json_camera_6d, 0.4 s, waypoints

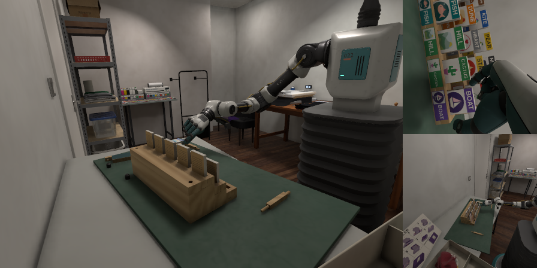R -62 32 886, -65 76 3, -9 -4 -99, 43, tips 15 7 124, 15 87 125, 6 44 74, -10 40 66, -21 40 59. Base. Camera 387, -4 -96 -29
{"arm": {"position": [-0.062, 0.032, 0.886], "rotation": [0.752, 0.652, -0.097, -0.095, -0.039, -0.995], "gripper": 0.043, "thumb": [0.015, 0.007, 0.124], "index": [0.015, 0.087, 0.125], "middle": [0.006, 0.044, 0.074], "ring": [-0.010, 0.040, 0.066], "little": [-0.021, 0.040, 0.059]}, "base": [0.000, 0.000, 0.000]}

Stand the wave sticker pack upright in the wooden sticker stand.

{"arm": {"position": [-0.089, 0.020, 0.954], "rotation": [0.682, 0.496, -0.537, -0.579, -0.082, -0.811], "gripper": 0.043, "thumb": [0.015, 0.007, 0.124], "index": [0.015, 0.087, 0.125], "middle": [0.006, 0.044, 0.074], "ring": [-0.010, 0.040, 0.066], "little": [-0.021, 0.039, 0.060]}, "base": [0.000, 0.000, 0.000]}
